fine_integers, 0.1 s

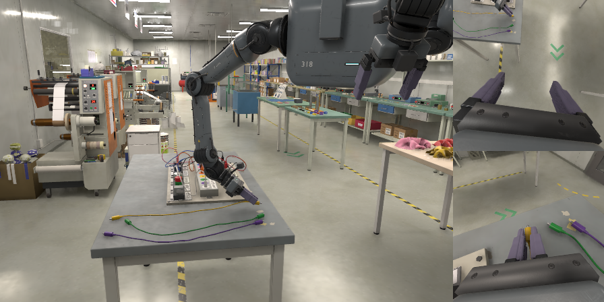R -46 -316 864, -27 77 -57, 90 41 13, 13. L 307 182 1352, -41 -29 -87, -57 82 0, 94. Base. Camera 1130 310 1408, -81 -53 -24, -55 84 1
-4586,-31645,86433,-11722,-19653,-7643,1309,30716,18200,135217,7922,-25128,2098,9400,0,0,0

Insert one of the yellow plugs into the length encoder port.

-5496,-32793,89169,-10354,-21012,-7924,33,30711,18184,135211,7921,-25128,2098,9400,-3,-3,-1
